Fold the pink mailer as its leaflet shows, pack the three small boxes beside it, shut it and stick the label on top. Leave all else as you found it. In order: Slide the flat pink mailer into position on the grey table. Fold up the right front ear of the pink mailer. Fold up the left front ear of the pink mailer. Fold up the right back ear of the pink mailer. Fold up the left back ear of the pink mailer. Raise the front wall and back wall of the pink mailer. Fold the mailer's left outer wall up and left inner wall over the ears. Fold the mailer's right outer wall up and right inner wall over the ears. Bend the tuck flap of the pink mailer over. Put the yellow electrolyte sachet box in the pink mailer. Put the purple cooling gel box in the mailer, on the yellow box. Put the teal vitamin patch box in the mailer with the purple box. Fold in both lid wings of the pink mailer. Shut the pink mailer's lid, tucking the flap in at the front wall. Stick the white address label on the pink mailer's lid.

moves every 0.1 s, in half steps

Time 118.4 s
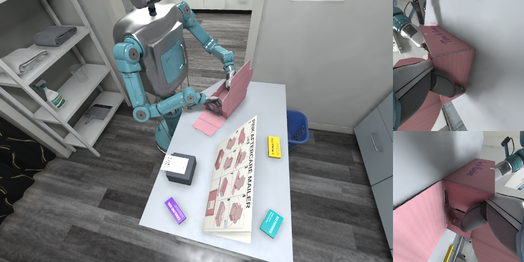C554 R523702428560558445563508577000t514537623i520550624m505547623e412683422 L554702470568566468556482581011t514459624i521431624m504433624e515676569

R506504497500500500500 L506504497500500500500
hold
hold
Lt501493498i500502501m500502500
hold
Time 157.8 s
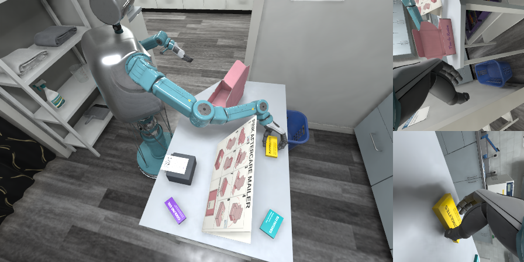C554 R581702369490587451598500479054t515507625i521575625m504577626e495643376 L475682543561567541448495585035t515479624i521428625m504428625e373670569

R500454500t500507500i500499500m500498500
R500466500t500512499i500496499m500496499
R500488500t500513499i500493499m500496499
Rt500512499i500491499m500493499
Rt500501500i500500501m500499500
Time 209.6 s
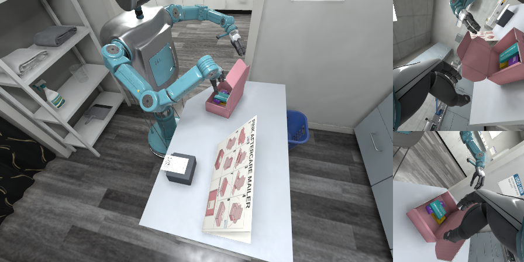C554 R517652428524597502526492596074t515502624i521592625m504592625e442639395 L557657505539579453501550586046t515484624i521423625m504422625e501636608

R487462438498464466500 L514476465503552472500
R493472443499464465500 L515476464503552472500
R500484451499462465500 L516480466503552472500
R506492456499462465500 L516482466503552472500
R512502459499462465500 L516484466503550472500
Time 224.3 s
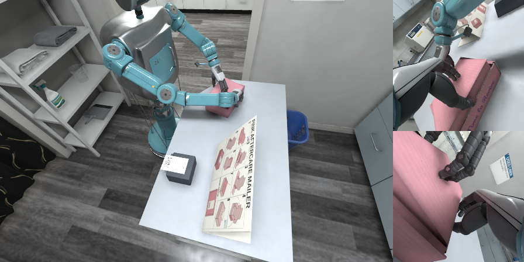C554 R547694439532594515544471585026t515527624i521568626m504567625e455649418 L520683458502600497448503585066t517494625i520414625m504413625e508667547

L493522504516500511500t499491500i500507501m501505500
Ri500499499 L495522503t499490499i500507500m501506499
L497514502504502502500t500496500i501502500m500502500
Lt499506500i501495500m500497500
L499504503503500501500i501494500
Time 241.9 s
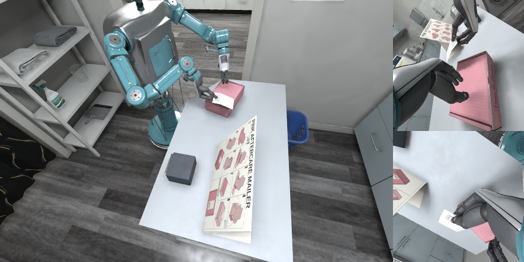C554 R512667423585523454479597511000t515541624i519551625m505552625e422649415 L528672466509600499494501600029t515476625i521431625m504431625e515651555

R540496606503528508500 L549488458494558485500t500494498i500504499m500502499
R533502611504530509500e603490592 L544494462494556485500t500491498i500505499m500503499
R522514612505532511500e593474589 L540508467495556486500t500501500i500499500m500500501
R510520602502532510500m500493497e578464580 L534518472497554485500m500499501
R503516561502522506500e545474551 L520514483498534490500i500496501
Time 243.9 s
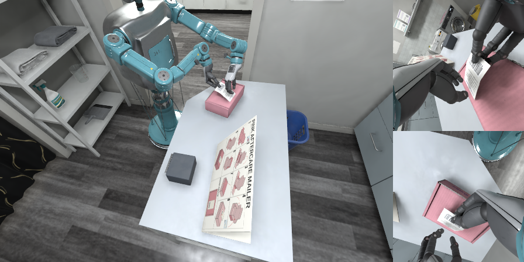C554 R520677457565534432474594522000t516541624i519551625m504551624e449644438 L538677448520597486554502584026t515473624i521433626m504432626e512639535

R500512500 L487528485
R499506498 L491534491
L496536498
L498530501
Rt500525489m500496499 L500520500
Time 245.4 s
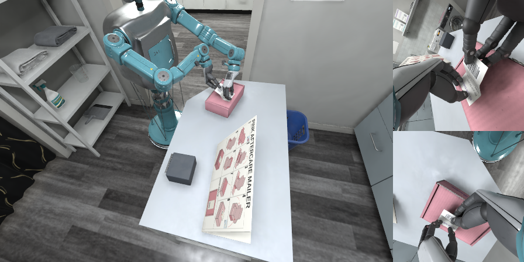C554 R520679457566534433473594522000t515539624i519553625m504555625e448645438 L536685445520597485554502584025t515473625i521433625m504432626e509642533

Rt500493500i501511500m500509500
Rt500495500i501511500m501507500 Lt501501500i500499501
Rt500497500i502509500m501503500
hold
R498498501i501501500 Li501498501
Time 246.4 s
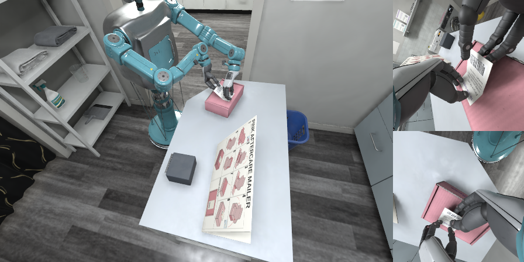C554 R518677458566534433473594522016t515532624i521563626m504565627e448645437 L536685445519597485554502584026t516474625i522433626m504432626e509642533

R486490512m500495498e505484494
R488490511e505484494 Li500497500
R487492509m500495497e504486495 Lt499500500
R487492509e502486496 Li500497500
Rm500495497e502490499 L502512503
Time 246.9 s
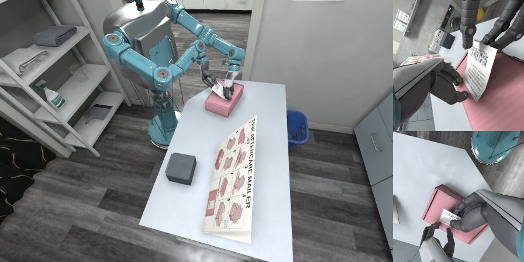C554 R514675460566534433473594522014t515532624i521562625m504561625e449641436 L536686445519597485554502584027t515474624i521432625m504432626e509642533

Li500498501
Rm500499500 Lt500498500i500501500m500501499
Rm500501501 Lt500494499i500504499m500503499
Lt501490498i500507499m500504499
Rm500502501 Li500506499
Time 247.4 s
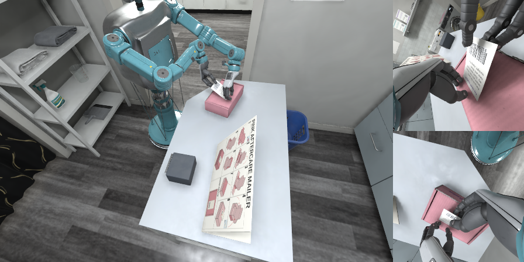C554 R514675461565534433473594522013t515532624i521562625m504559624e449640436 L536686445519597485554503584020t515470623i521434625m504435625e509642533

Lt501495499m500501500
Rm500502501 Lt499507502i500497501m500497501
Lt499509502
R498498501m500502501 Li501496501
R495494503e505488497
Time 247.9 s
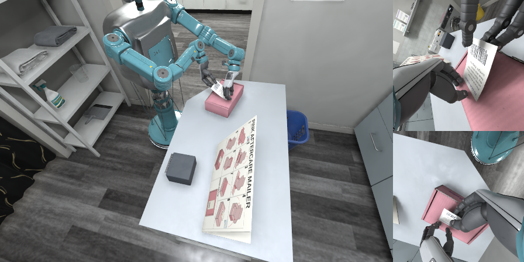C554 R514674461566534433473594522014t515532624i521562625m504561625e449640436 L536686445519597485554503584023t515472624i521434625m504433625e509642533

R495492503e507482495 Li501496501
R495494503e505482497 Lt500502501
R495494503e503482498
R495494503e503484498 Lt500502501
R497496502e503490498
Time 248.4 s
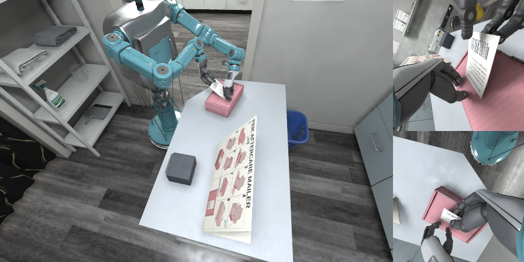C554 R512672462566534433474594521014t515532624i521562625m504562626e450636434 L536686445520597485554502584024t515473625i521433625m504433625e509642533

hold
Lt500503500i501496501
hold
L501508502
R503502498m499500500 L500492503t501502500
R505506497e502490499 L495474503503498500500i500495501
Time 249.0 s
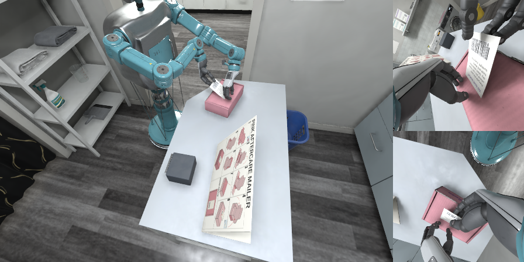C554 R512673462565534433473594522014t515532624i521562625m504562626e450635434 L536684446519597486554502584029t515476625i522430626m504433625e509642534

R507510495500502500500m500499499e504484499 L496468501t500499500i500499500
R510512493500504500500e505488504 L497480502t500498500i499502499
R513516494500504500500e505496507 L498492501i499503499
R514516492500504500500 L498494501
R514516492500504500500 L498492501
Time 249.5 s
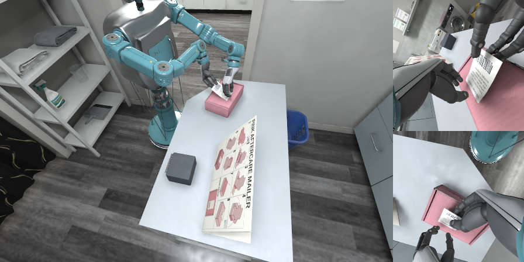C554 R515676460563534430474594523014t515532624i521562625m504561625e451633435 L535680446520597486553501585026t515474625i521432625m504433625e510641534

R514514492500504500500m500500501 L498492501i500501500
R508510494
Rm500501501
hold
hold
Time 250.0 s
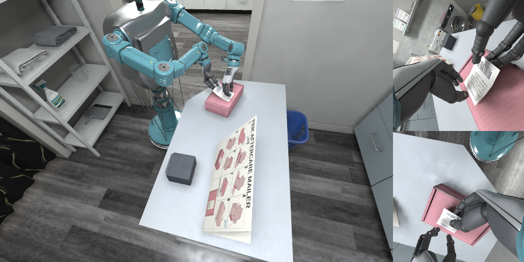C554 R517678459562534429475594523014t515532624i521562625m504562626e452634436 L535679446520597486553501585026t515474625i521433625m504433625e511641535

hold
L498518501
Rm500500499 L498536501
L498536501
L500524500
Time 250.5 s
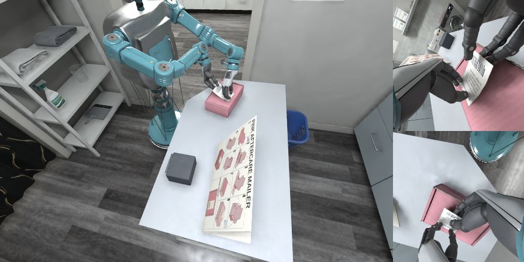C554 R517678459562534429475594523014t515532624i521562625m504562625e452634436 L535684446520597486553501585026t515474625i521433625m504433625e510643535

L500514500
L500510500
R501500502 L500512500
R500498503m501499500 L500512500500500500500
R495496503m501498500 Lt500499500
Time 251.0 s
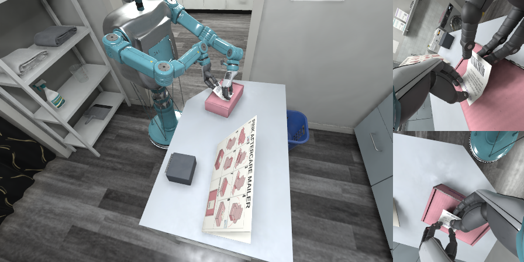C554 R516677459562534429475594523014t515532624i521562625m504562625e452634436 L535685446520597485553502585026t515475625i521434625m504433625e509644535

R491494504m500499500
R489494505 Lt500498500i501499501
R489492508 Li501498501
R489492508
R487492506 L501512502t500498499
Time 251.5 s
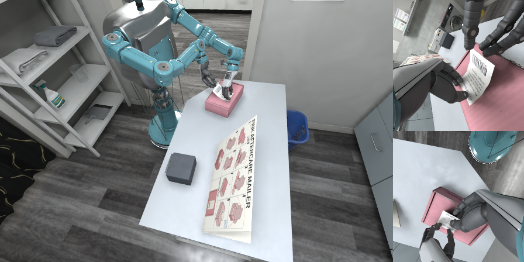C554 R513675462562534429475594523014t515532624i521562625m504561625e451634436 L535685446520597485553502585025t515474625i521434625m504433625e509644535

R487492506
R487492506 Li501497500
R493494505
R498498501 Lt500501501
Li500496501
Lt500502501
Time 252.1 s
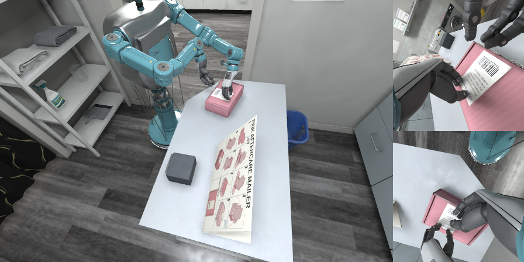C554 R511674463562534429475594523014t515532624i521562625m504561625e451633435 L535686446520597485553502585023t515472624i521433625m504433625e509644535

R497500495t500497500i500503500m500503500 L500510503
R474494467t500491500i500508500m500509500e482476464 L496510505t500503500
R451488437t500486500i500514500m500514500e460468433 L489510508t500504501
R446484418t500483500i500517500m500517500e443476422 L482510513t501504501
R454480413t500483500i500517500m500517500 L477512516i501497501
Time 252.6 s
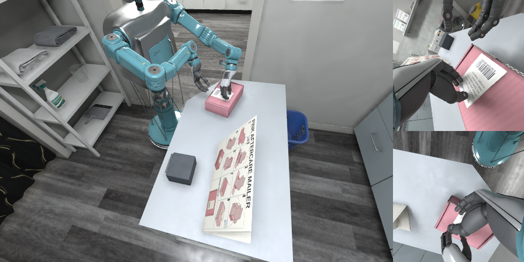C554 R501671449562534430475594523044t515518625i521577625m504577625e444629424 L532686448520597485553502585027t513475625i521432625m504433625e510646537

R470474409m500511500 L472512519
R485470405 L469512522i501498501
R491468404 L467512523t503500500
R491466404 L466512524i501499501
R490466405 L466512524t503499499
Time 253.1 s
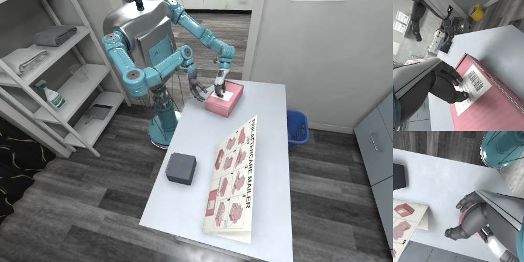C554 R497663424562534430474594523061t515508625i521585625m504585625e426622408 L524686453520597485553503585028t515475625i521431626m504433625e511652545

R491470411 L466514524i501500500
R496482445 L464514525t501499499i501500500
R499494481 L466508524i501501500
L478488518t499499500
L489468508
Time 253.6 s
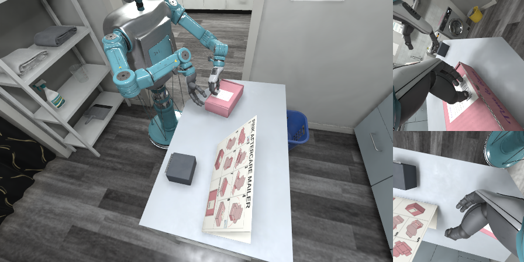C554 R496659414562534429474594523062t515508625i521585625m504585625e418620404 L517684458520597485553502585026t516474624i522432626m504433625e510657551

L496468501
Li499501499
hold
hold
Rt500495500i500505500m500505500 L514466517t499506500i500494500m500494500
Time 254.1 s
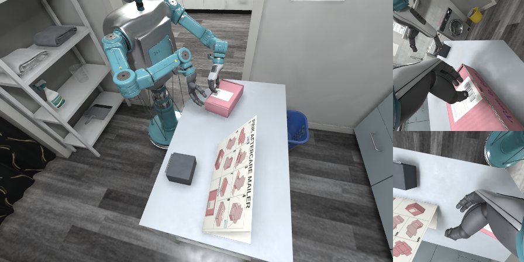C554 R496659414562534429475594523062t515508625i521585625m504585625e418620404 L516681458520597486553502585025t516474624i521433625m504433625e511655550

Rt500492500i500508500m500508500 L531436537t499511500i500488500m500488500
L543434555t499516500i500484500m500484500
L550450565t500518500i500482500m500482500
L556462570t500517500i500484500m500484500
L559470574
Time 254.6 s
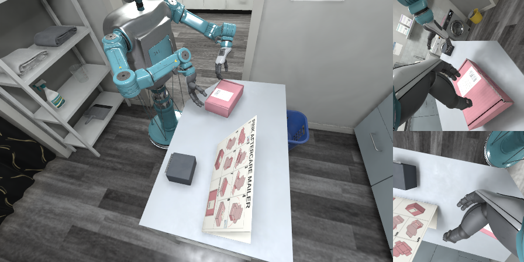C554 R496659414562534429475594523077t515501625i521593625m504593625e418620404 L530666474520597485553502585071t515496624i521410625m504410626e518649560

L560476575
L558478576
L558482576
L561484577
L561486577
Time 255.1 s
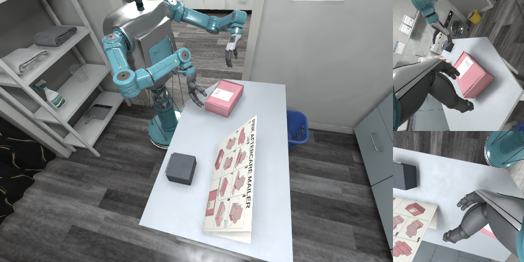C554 R496659414562534429475594523077t515500625i521593625m504593625e418620404 L546661495520597485553502585077t515500624i521407625m504407625e522646575

L556486570
L535492544
L513498515
hold
hold
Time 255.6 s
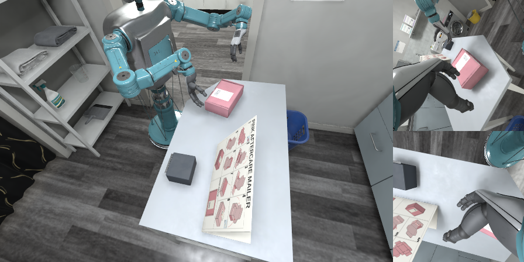C554 R496659414562534429475594523077t515500625i521593625m504593625e418620404 L552659503520597486553502585077t515500624i521407625m504407625e523643580

hold
hold
L499498498
hold
L499500498
hold
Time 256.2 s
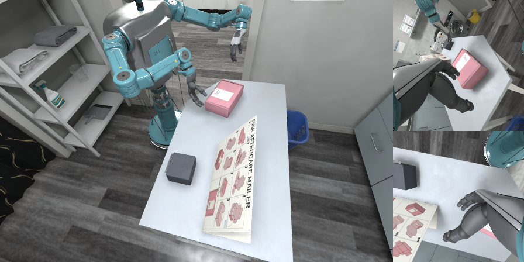C554 R496659414562534429475594523077t515500625i521593625m504593625e418620404 L552659503520597486553502585077t515500624i521407625m504407625e523643580

hold
hold
hold
hold
hold
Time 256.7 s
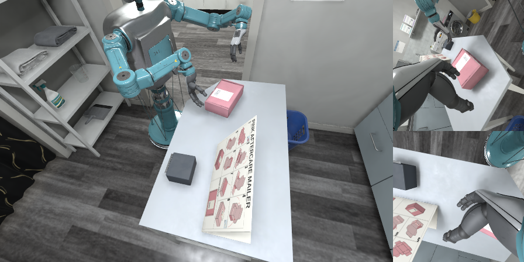C554 R496659414562534429475594523077t515500625i521593625m504593625e418620404 L552659503520597486553502585077t515500624i521407625m504407625e523643580

done
